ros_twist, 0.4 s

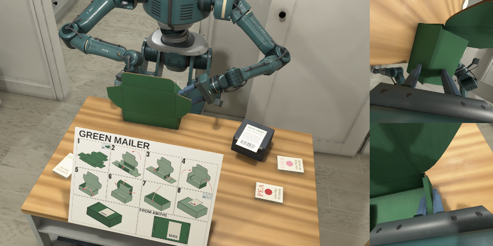R 514 -87 905, 62 0 -79, 1 -100 0, 9. L 442 130 963, 13 -83 -54, 8 -54 84, 50. Base. Camera 1521 287 1895, -71 -10 -70, -19 98 5

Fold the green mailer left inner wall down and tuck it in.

right_twist: {linear: {x: 0.000, y: 0.000, z: 0.000}, angular: {x: 0.00, y: 0.00, z: 0.00}}
right_gripper: {position: 0.006}
left_twist: {linear: {x: 0.049, y: -0.036, z: -0.042}, angular: {x: 1.72, y: -0.05, z: -0.13}}
left_gripper: {position: 0.050}
cmd_vel: {linear: {x: 0.000, y: 0.000}, angular: {z: 0.000}}
